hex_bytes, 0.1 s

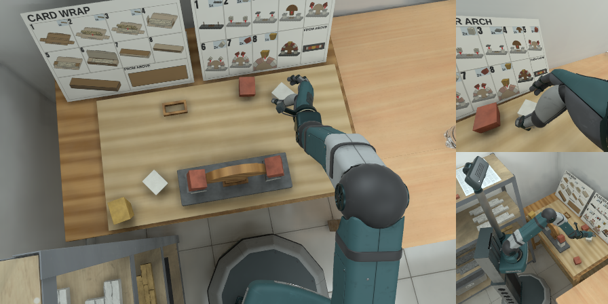R 174 978 406, -49 77 41, 63 -2 78, 67, tips 15 6 124, 21 88 125, 4 88 125. Base. Camera 1087, 1 98 22, 100 -1 0

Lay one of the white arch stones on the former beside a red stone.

7BD83A8437D785D83B4C7800800800800800800800800800800800800
